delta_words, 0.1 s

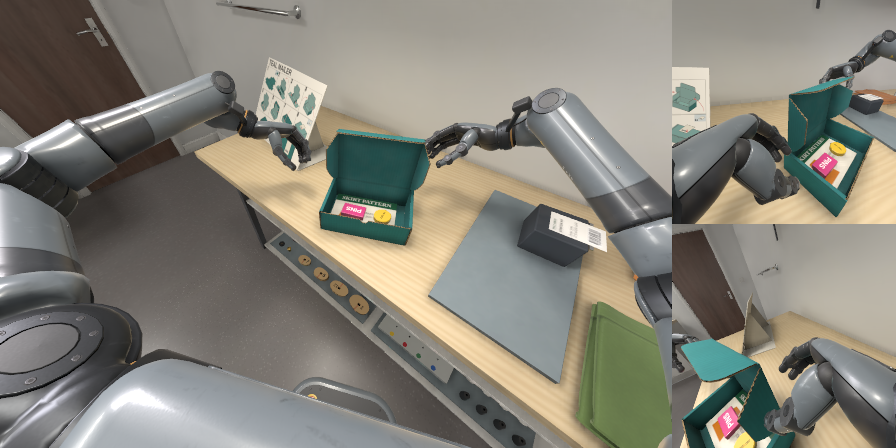R 259 324 520, -76 63 -14, -14 4 99, 58, tips 17 9 123, 27 84 125, 6 84 125, -16 84 121. L -101 350 530, 49 78 -39, -67 5 -74, 32, tips 17 -23 124, 26 -71 125, 6 -71 125, -15 -71 121. Base. Camera 1317, 0 76 65, 100 0 0

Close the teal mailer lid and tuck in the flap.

R right 1 down 1 tipaway 0 open 1t499500500i500500500m500500500r500499500 L right 19 up 15 away 42 tipnear 7 ccw 4 tipright 3 open 8t500506500i501494500m500494500r499494500 B500500500
